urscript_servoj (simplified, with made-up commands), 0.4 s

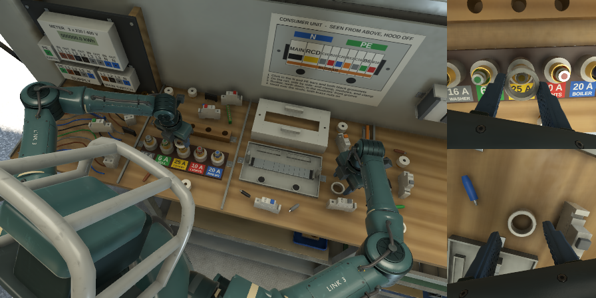R joints 84 43 -98 58 -88 77 -116, 578 -365 55, 1 0 -100, -75 -66 0, 57. L joints 93 44 -104 105 83 -74 60, 470 177 96, 12 -1 -99, -6 -100 0, 44. Torso joints 383. Base. Camera 58 -196 943, 45 23 -86, 44 -90 -1
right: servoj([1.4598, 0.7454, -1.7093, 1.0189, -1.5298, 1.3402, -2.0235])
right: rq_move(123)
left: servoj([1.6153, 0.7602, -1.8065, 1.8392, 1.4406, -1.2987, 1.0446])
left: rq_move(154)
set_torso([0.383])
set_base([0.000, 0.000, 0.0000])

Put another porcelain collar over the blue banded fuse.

right: servoj([1.4419, 0.7403, -1.7111, 1.0142, -1.5344, 1.3210, -2.0221])
left: servoj([1.5908, 0.7528, -1.8143, 1.8300, 1.4182, -1.2797, 1.0494])
left: rq_move(177)
set_base([0.000, 0.000, 0.0004])
